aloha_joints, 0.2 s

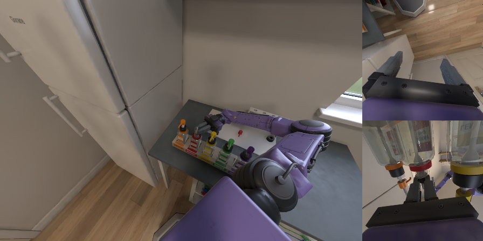R joints 101 100 51 98 29 -101 -86, 369 -358 170, 13 99 1, -99 13 0, 13. L joints 170 38 49 85 28 -152 100, 379 250 533, 0 0 -100, 0 100 0, 94. Torso joints 711. Base. Head -38 46. Camera 113 -49 648, 55 -43 -72, -61 -79 0
[2.970, 0.669, 0.854, 1.483, 0.492, -2.661, 1.743, 1.00, 1.767, 1.749, 0.898, 1.711, 0.498, -1.759, -1.499, 0.14, 0.711, 0.000, 0.000, 0.000, -0.661, 0.804]

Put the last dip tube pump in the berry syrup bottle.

[2.970, 0.669, 0.854, 1.483, 0.492, -2.661, 1.743, 1.00, 1.767, 1.749, 0.898, 1.712, 0.498, -1.759, -1.500, 0.27, 0.711, 0.000, 0.000, 0.000, -0.661, 0.804]
